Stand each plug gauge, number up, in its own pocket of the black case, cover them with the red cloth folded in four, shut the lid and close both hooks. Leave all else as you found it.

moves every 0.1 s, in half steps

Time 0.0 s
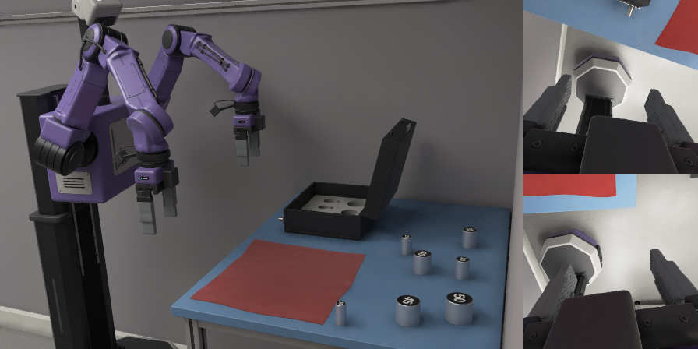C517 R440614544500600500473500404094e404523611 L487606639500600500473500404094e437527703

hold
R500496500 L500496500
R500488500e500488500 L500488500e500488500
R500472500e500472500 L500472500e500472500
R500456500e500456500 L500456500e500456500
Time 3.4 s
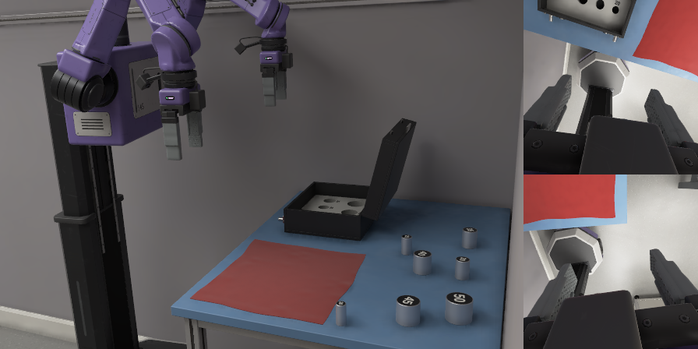C517 R460573536500600500470500404094e426482603 L509565630500600500470500404094e461487694

B568499491
B572500492
B575499491
B576499490
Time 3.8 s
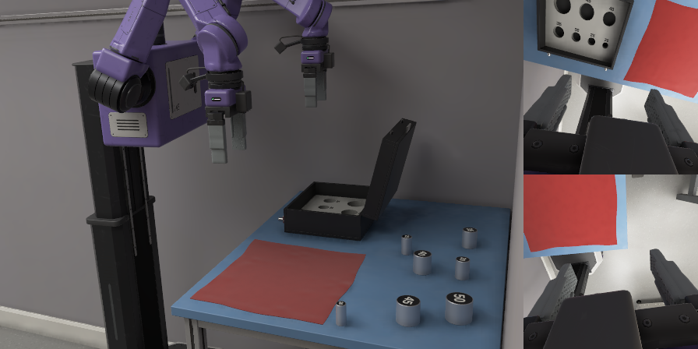C517 R484573525500600500468500405094e452482594 L535565618500600500468500405094e489487684

B576499489
B574500491
B570500491
B565500491
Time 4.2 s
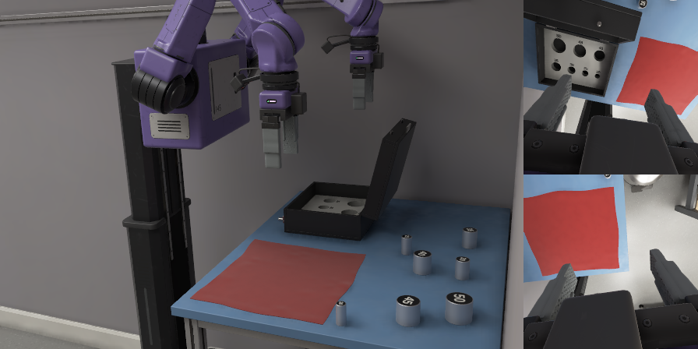C517 R509573513500600500466500406094e478482583 L563566605500600500466500406094e518487672

B560499491
B553500492
B545500494
B536500496
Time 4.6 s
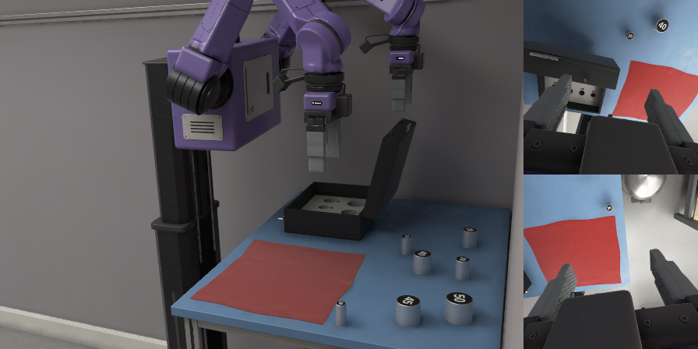C517 R527573504499600500464500407094e497482575 L582566594500600500464500407094e539487662

B528500495
B518500498
hold
hold
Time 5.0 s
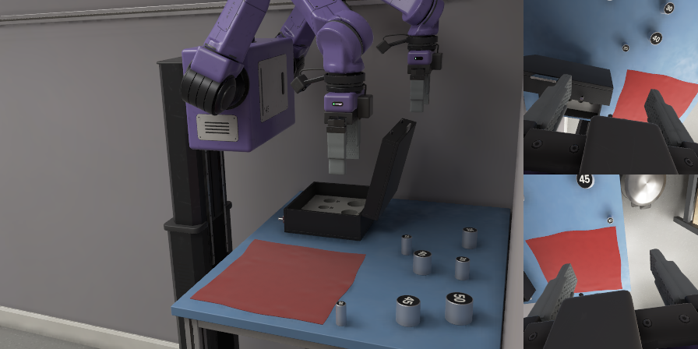C517 R534573501499600500463500407094e504482571 L590566590500600500463500407094e546487659

hold
hold
hold
hold
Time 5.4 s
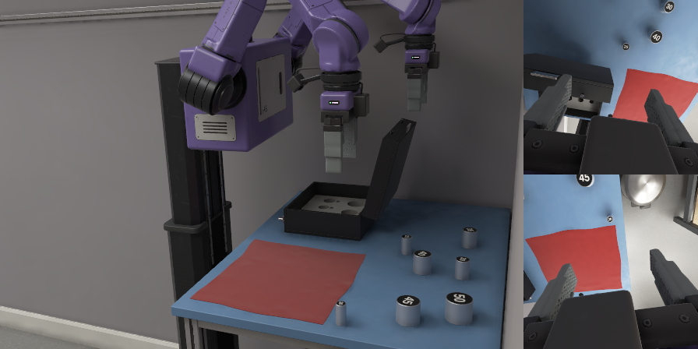C517 R532573501500600500463500407094e504482572 L589565591500600500463500407094e546487659

hold
hold
hold
hold
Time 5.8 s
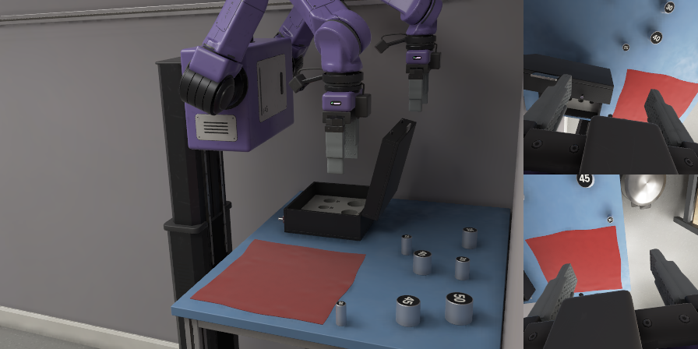C517 R533573501500600500463500407094e504482572 L589565591500600500463500407094e546487659

hold
hold
R509508509500494498500
R517518521498486498496
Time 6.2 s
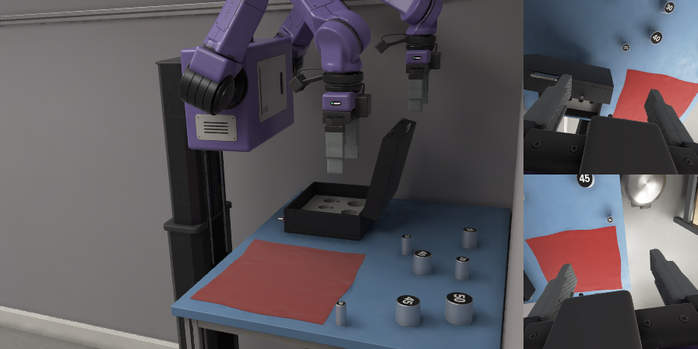C517 R533573501500600500463500407094e504482572 L589566591500600500463500407094e546487659

R536538540499474494500
R554556557497460491496
R570572573498450488500
R576582584498442488497
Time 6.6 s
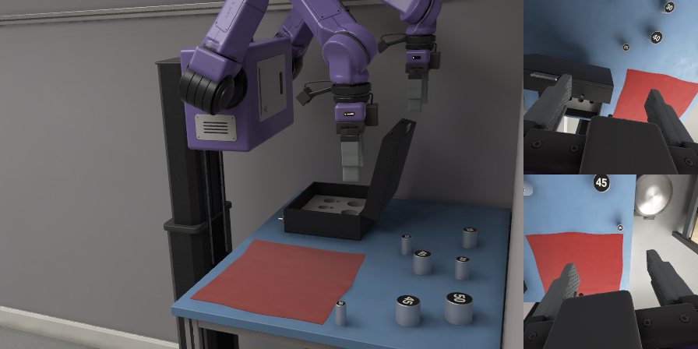C517 R540580508503600499480500402086e505483573 L589565591500600500463500407094e546487659

R580588589498440486500
R579590593500438486496
R579592593502438484500
R579594595504438484497
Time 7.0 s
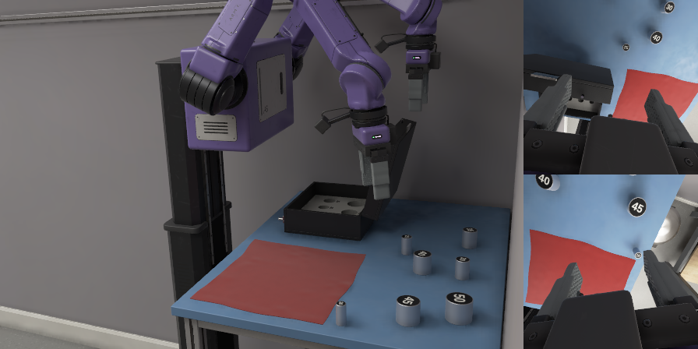C517 R551592520509600500507500400079e507484571 L589565591500600500463500407094e546487659

R577596593504438484500
R577598593506436485496
R577598591506436485500e551550443
R580598589508436485497e557562442
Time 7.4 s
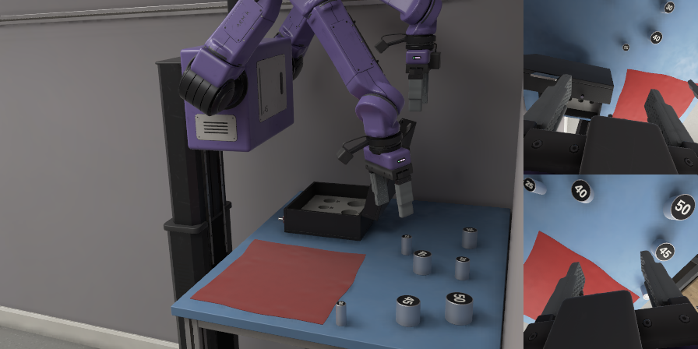C517 R564609535516598508543500410072e513490563 L589565591500600500463500407094e546487659

R580600585508438485500e563574445
R581600583510438487497
R574600574510444487500
R565598564510450489500
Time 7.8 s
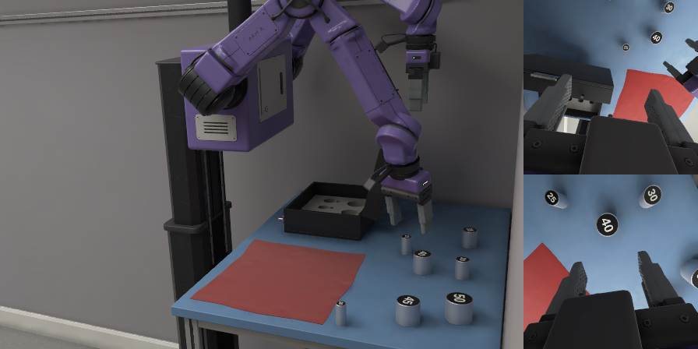C517 R575622546518597517567501426066e523501555 L589565591500600500463500407094e546487659

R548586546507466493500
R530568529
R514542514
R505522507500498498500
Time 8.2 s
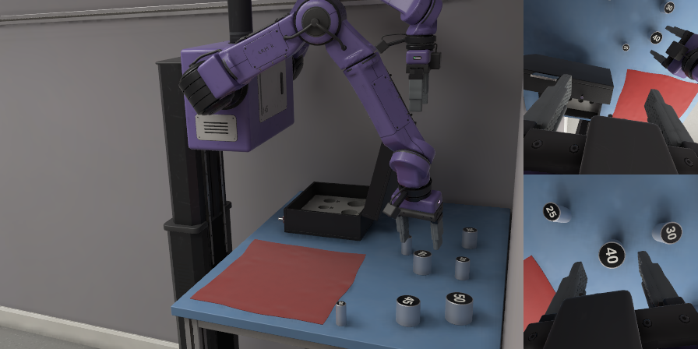C517 R583636553517596524580501440066e529512551 L589566591500600500463500407094e546487659

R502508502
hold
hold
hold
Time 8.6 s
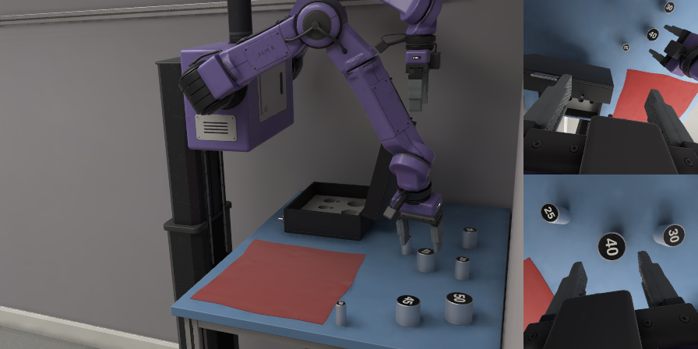C517 R583637553517596524580500440066e530513551 L589565591500600500463500407094e546487659

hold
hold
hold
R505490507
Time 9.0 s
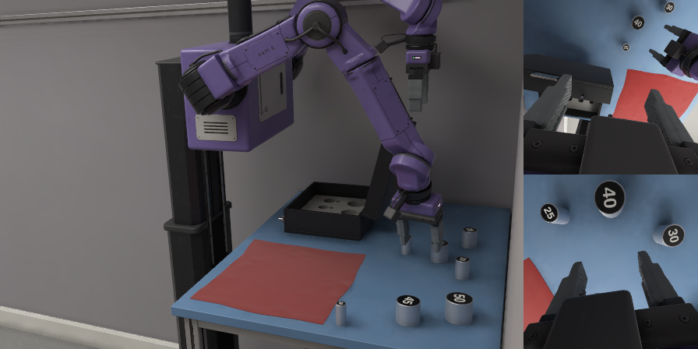C517 R583637553518596524580500440066e529513551 L589565591500600500463500407094e546487659

R514480514
R527472524
R535472534
R546484545
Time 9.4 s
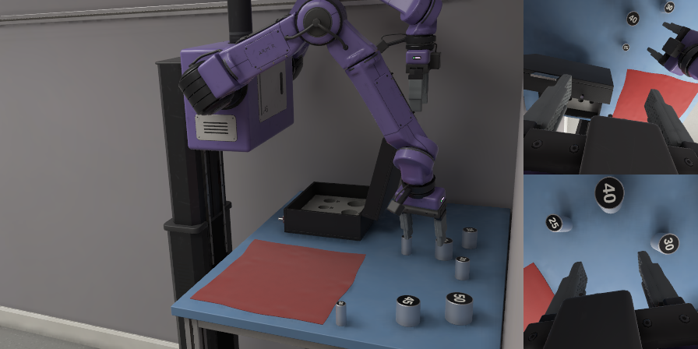C517 R586634556518596524580500440066e530512554 L589565591500600500463500407094e546487659

R549500550e521520548
R542518545
R530528531
R516524517
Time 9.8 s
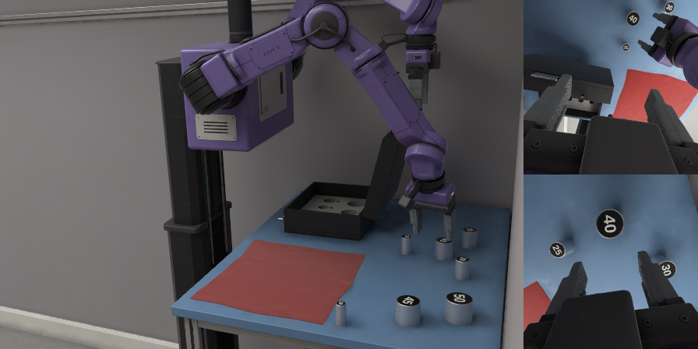C517 R593635563517596523580500440066e533515560 L589565591500600500463500407094e546486659

R507516507
R502506502
hold
hold
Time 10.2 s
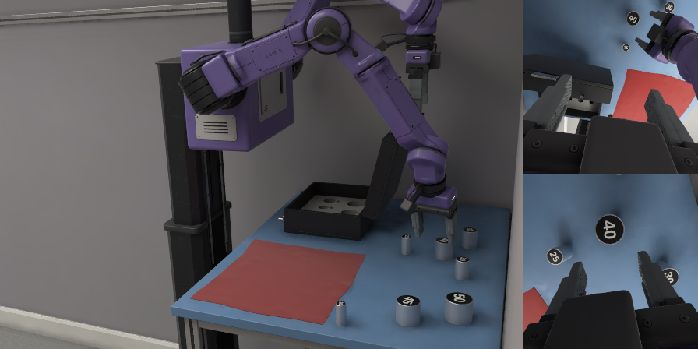C517 R594637563518596524580500440066e534517560 L589565591500600500463500407094e546486659

R499492510
R500486516
R507474519
R516470517
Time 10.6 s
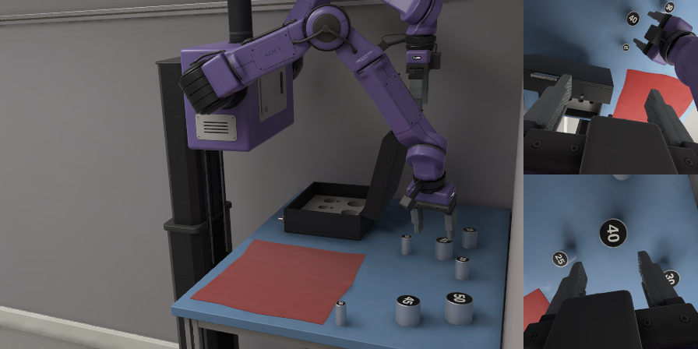C517 R594635565518596524580500440066e534516562 L589566591500600500463500407094e546486659

R529480523
R536498528
R532518527e513530510
R523528522e512532500
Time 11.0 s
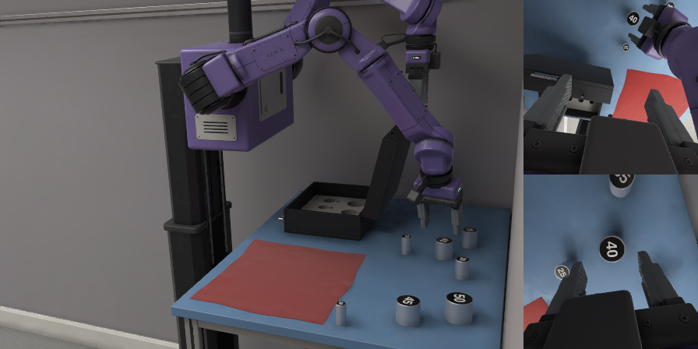C517 R599634569517596523580500440066e535517565 L589566591500600500463500407094e546486659

R512524512
hold
hold
hold
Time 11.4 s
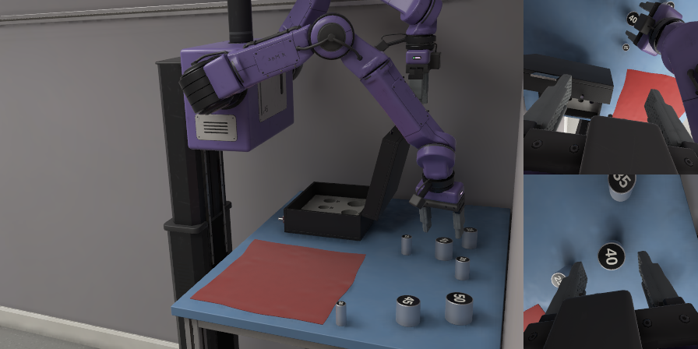C517 R600637570517596524580500440066e536520564 L589565591500600500463500407094e546487659

hold
hold
R502516502
R504532503500500500494
R505546507
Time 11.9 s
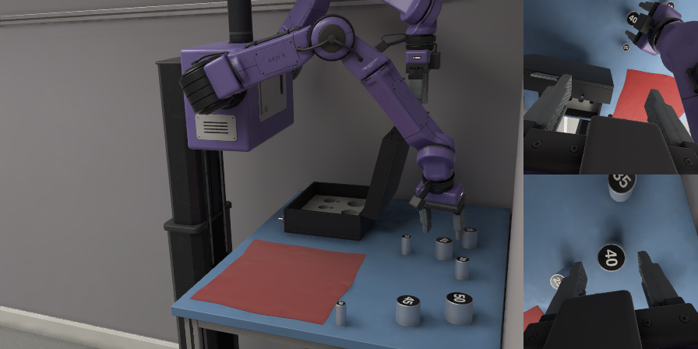C517 R600638570518596524580500440062e536522564 L589565591500600500463500407094e546487659

R505548507500500500494
R505540507
R503528505
hold
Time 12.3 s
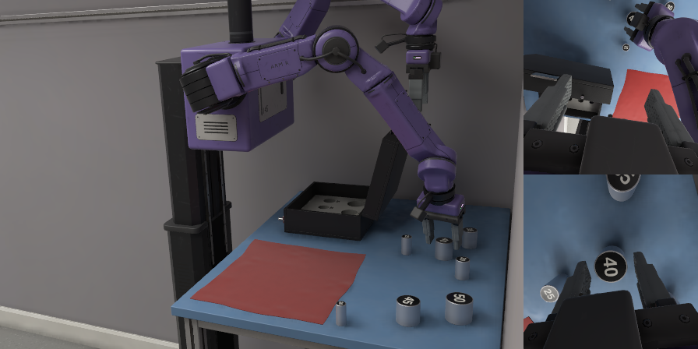C517 R601645571517596524580500440056e538528564 L589566591500600500463500407094e546487659

hold
hold
R500500500500500500460
R500500500500500500460
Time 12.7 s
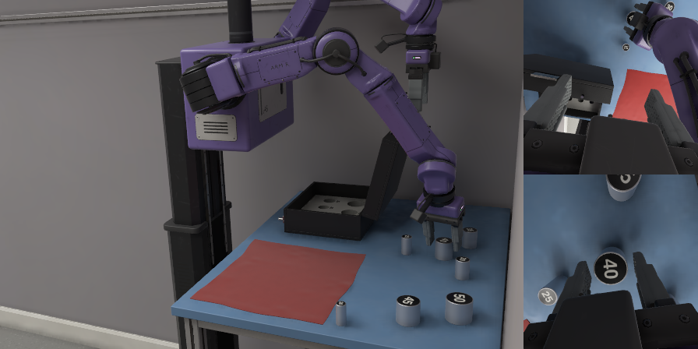C517 R601645571518596524580500440041e538528564 L589565591500600500463500407094e546487659

R500500500500500500460
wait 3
R500484500
R496466497
R481440489500510500500
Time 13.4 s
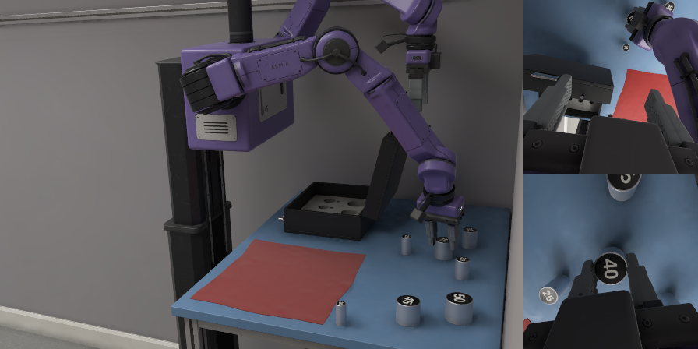C517 R601644571517596524580500440039e538527564 L589566591500600500463500407094e546487659

R459420480500522500500
R421414472500536500500
R391422471500544500500
R368438480500550500500e432386482
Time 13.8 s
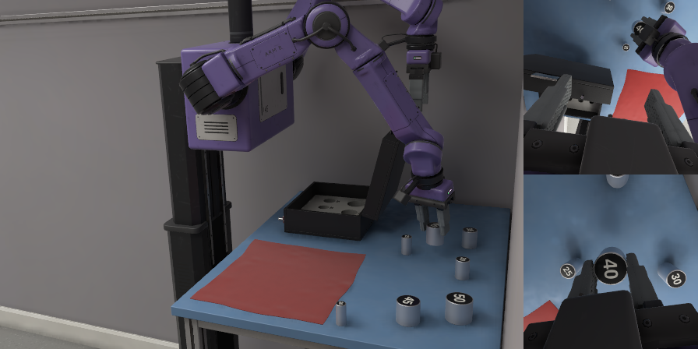C517 R592633568521596520570500429039e532512563 L589566591500600500463500407094e546487659

R354454492500554500500e431400477
R349468510500556500500e432416469
R346476525502556502500
R348484542502556502500
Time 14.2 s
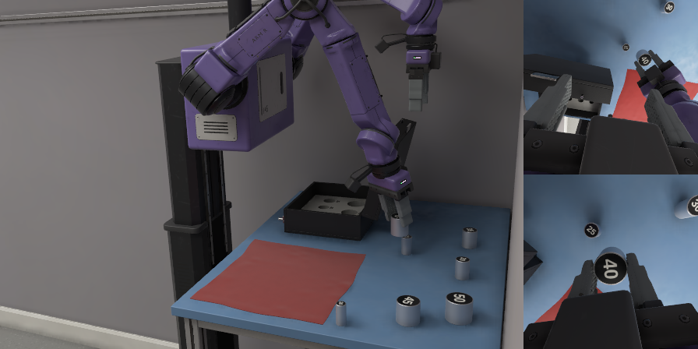C517 R571627568527595514547499412039e521498558 L589566591500600500463500407094e546486659

R350488554502554502500
R358490570500556502500e470494445
R370492586500554502500e492510462
R393492605500556500500e519520497
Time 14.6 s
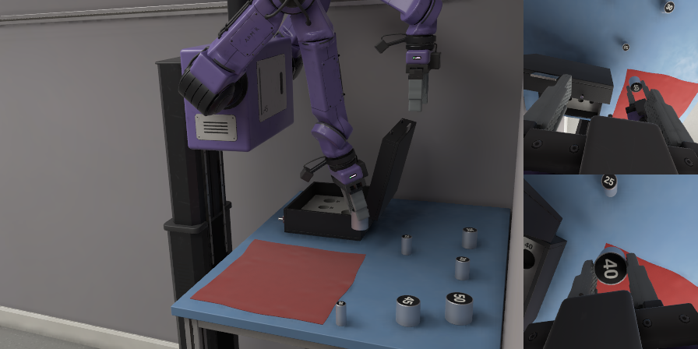C517 R550626578529595505519499402039e516495550 L589566591500600500463500407094e546487659

R417492621502554500500e537530538
R455492635502554500500
R488494644502554500500
R521498645502554500500
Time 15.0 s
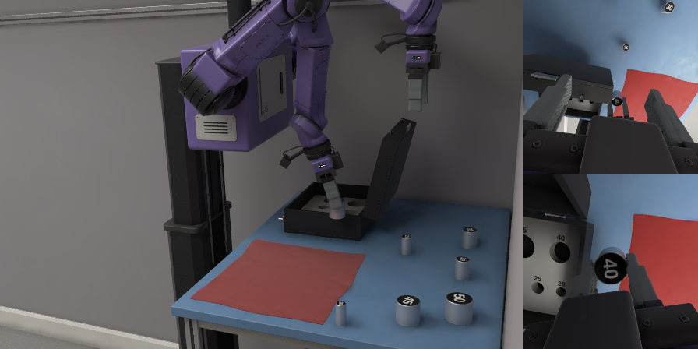C517 R541625597530595496490499400039e522499558 L589565591500600500463500407094e546487659

R536508639502552500500
R537528615502542500500e554576569
R532548586502530500500e557594541
R519558549502518500500e551598512
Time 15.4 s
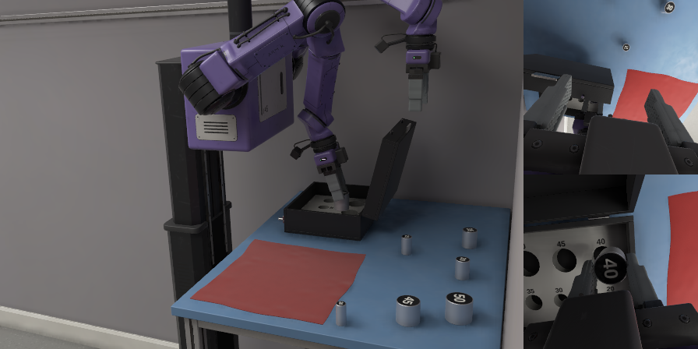C517 R547628616527596489466499406039e531509571 L589565591500600500463500407094e546487659

R511556524e539584496
R503540507e526562492
R500522502e513534492
R500508500
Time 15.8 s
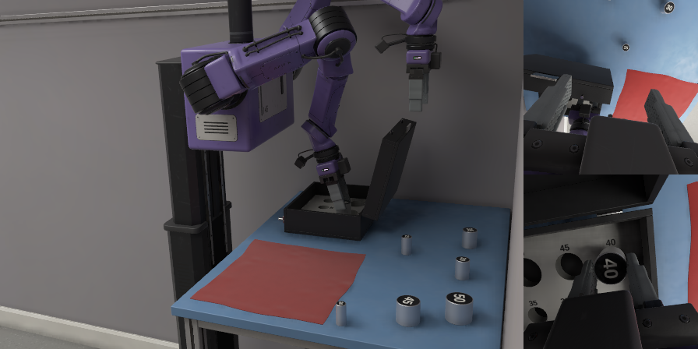C517 R548636619527596489463500407039e536520570 L589566591500600500463500407094e546486659

hold
hold
hold
hold
R496500497
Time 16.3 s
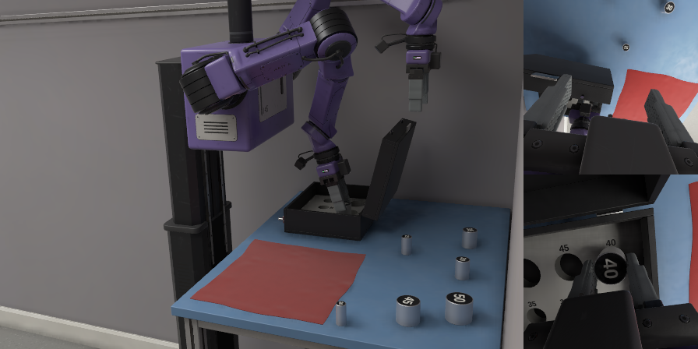C517 R548636619527596489463500407039e536521570 L589566591500600500463500407094e546487659

R494502497e503512492
R494508497e505518491
R496510497e506520489
R498512498e505520493
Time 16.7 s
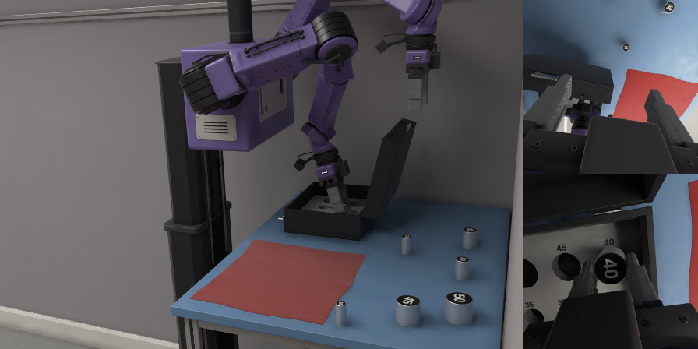C517 R548638619527596489463500407039e537523568 L589565591500600500463500407094e546487659

R498514500e505518497
R498516500e506520501
R500520500500500500500
R502496498
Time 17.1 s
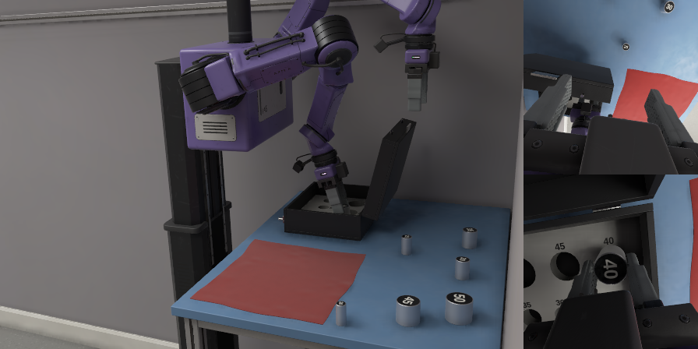C517 R547638619528595489463500407040e538525568 L589565591500600500463500407094e546486659

hold
hold
hold
hold
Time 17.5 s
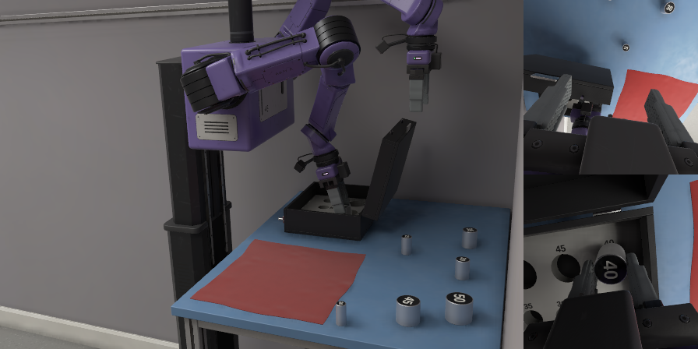C517 R548638618527596489463500407039e537524567 L589566591500600500463500407094e546486659

hold
R498498502
R498500500
R500504500
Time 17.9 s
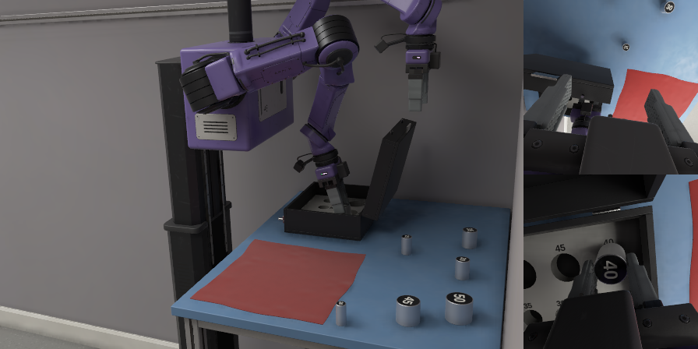C517 R548638619527596489463500407039e537524567 L589565591500600500463500407094e546486659

R498504500
R498506500
R498504500
hold
